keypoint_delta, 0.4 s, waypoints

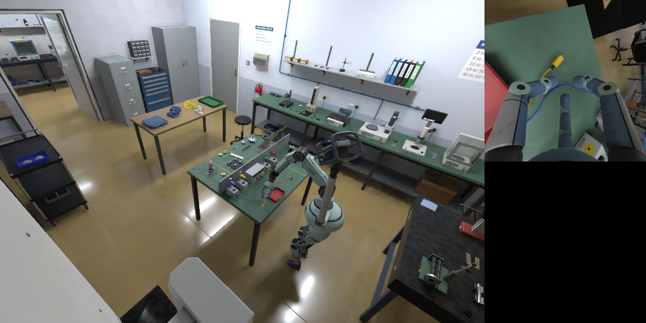R 281 1477 1407, -38 73 -56, -92 -35 16, 28, tips 0 -22 147, 19 11 147, -20 11 147. Base. Camera 1551, 3 61 79, 100 -5 0

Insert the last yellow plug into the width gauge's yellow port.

R476527466538508503536511482t500500499i500500499m500500499
